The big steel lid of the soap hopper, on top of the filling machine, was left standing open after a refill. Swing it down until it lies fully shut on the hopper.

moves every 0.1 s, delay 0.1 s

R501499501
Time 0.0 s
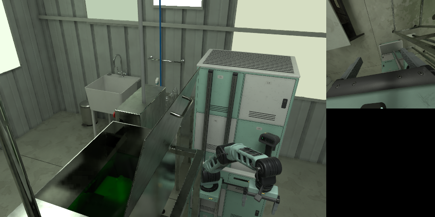C528 R602725440500600500407500536110e585707513

R501498501
R501496501e500496500
R500492501e500492501
R500488501e500487501
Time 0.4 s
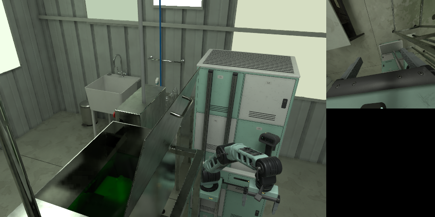C528 R602724440500600500407500536110e585707513

R501485501e500484501
R501481501e499481501
R500477501e500479500
R500474501e501479498
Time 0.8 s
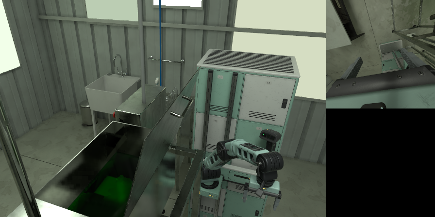C528 R602717440500600500407500536110e585700513

R501471501e502481495
R501473501e501481496
R501476501e500479499
R500478501e499477501
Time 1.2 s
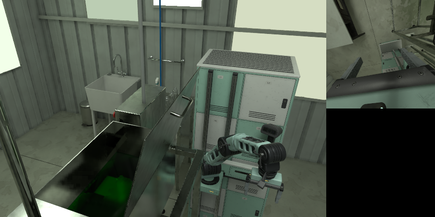C528 R602706440500600500407500536110e585693511

R500478501e499477501
R501477501e500477500
R501476501e500477500
R501475501e500477500
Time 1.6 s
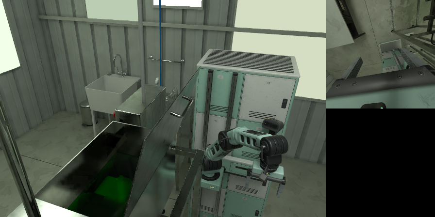C528 R602698440500600500407500536110e585683511

R500475501e500477500
R501477501e500476501
R501476502e500476501
R501477502e500477501
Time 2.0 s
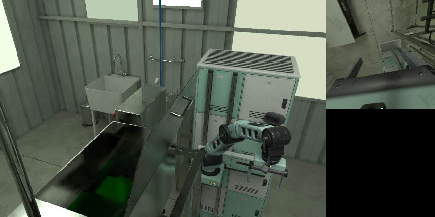C528 R602688440500600500407500536110e585674511

R500475501e500478499
R501477501e500478500
R501477501e500477500
R501476501e500478500
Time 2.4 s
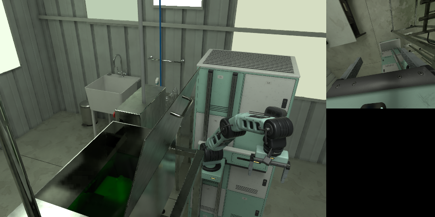C528 R602679440500600500407500536110e585665511

R500476501e500477500
R500476501e500477500
R501477502e500477501
R501478501e500477501
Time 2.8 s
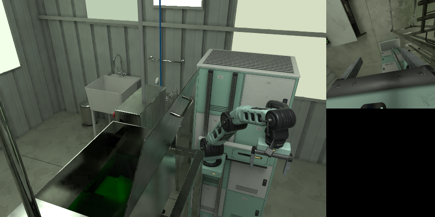C528 R602669440500600500407500536110e585656511

R501478501e500477501
R500477501e500477500
R501476501e500478500
R501476501e500477500
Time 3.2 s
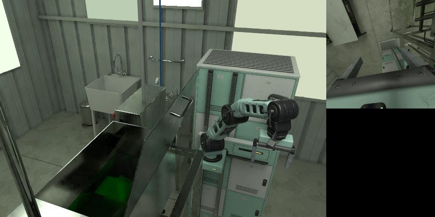C528 R602661440500600500407500536110e585646511

R501476501e500477500
R500476502e500477500
R500477502e500477501
R501478501e499477501
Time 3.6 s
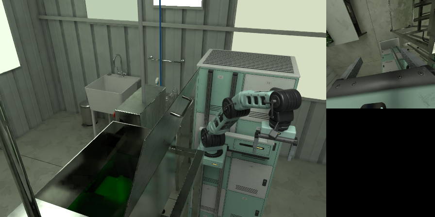C528 R602651440500600500407500536110e585637511

R501477501e500477500
R500476501e500477500
R501476502e500477500
R501479501e499477502
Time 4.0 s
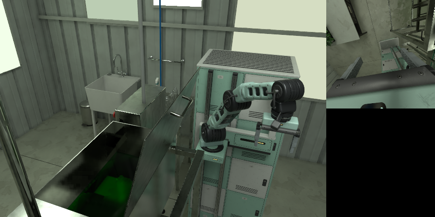C528 R602642440500600500407500536110e585628511

R501482501e499475504
R501485501e499477505
R501489502e499485503
R500494501e499493501
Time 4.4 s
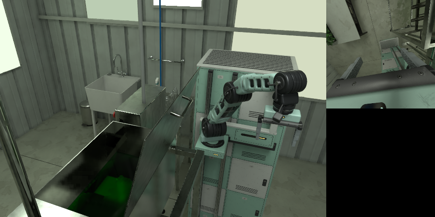C528 R602636440500600500407500536110e585618513

R500497501e500499500
hold
hold
hold
R496500505500499504500
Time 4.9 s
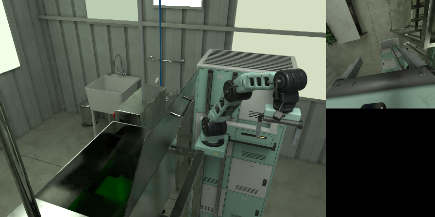C528 R602635440500600500407500536110e585617513

R490502508500497508500
R485502512501495511500
R481502512501494514500
R479500512501494516500
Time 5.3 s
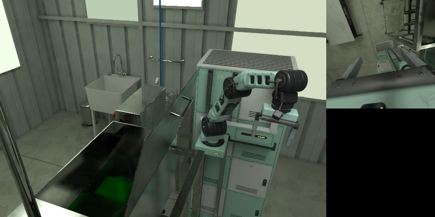C528 R597636443489599501406489531110e585615516

R478499511501493518500
R478497508501493519500
R479495506501493519500
R480492503501494519500
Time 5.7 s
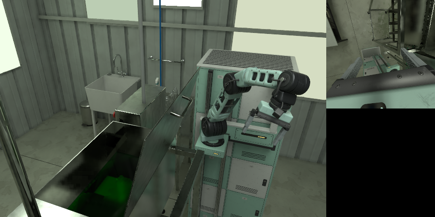C528 R588636446465594500409465522110e586612522

R480490502501494519500
R481489500501494519500
R481487499501493519500
R482486497501493518500
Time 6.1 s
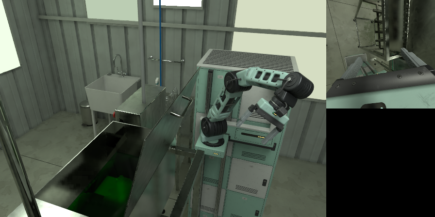C528 R580632446442581497419442513110e588611525

R483484495501494518500
R484483494501494519500
R484482494501494519500
R484481493501494519500
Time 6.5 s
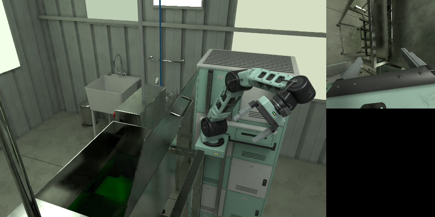C528 R573626444423564493436423505110e589611525

R484480493501494519500
R485480492501494519500
R485479493501494518500
R485479493501494519500
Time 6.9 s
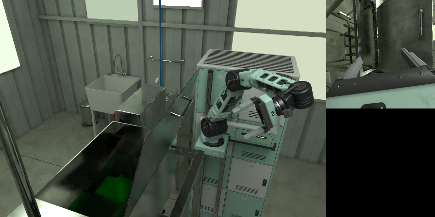C528 R566618441410542487458409499110e590610527

R485478493501494519500
R486479493501494519500
R485479494501494519500
R485479495501494519500
